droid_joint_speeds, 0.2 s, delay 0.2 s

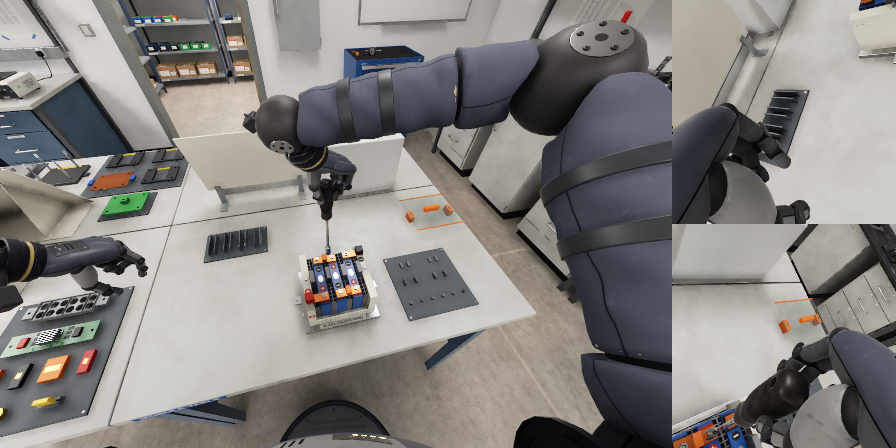R joints 114 7 -108 93 85 -96 122, 526 -8 329, -5 0 -100, 75 -66 -4, 21, tips 20 29 124, 24 70 126, 6 60 124, -10 43 56, -22 41 51. L joints 110 105 -112 122 97 -55 -21, 389 400 243, 0 0 -100, -82 57 0, 19, tips 15 -23 125, 16 -70 125, 6 -43 74, -10 -40 66, -21 -39 59. Torso joints 866. Base. Camera 128 -4 676, 67 -4 -74, -5 -100 0

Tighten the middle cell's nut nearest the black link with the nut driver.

[-0.32, 0.15, 0.31, -0.44, 0.11, 0.60, -1.99, 0.94, 0.000, 0.000, 0.000, 0.001, -0.003, -0.006, 0.000, 0.000, 0.000, 0.000, 0.000, 0.000, 0.000, 0.000, 0.000, 0.00, 0.03, 0.01, 0.04, -0.01, -0.01, 0.01, 0.81, 0.000, 0.000, 0.000, 0.000, 0.000, 0.000, 0.000, 0.000, 0.000, 0.000, 0.000, 0.000, 0.000, 0.000, 0.000, 0.001, 0.000, 0.000, 0.00]
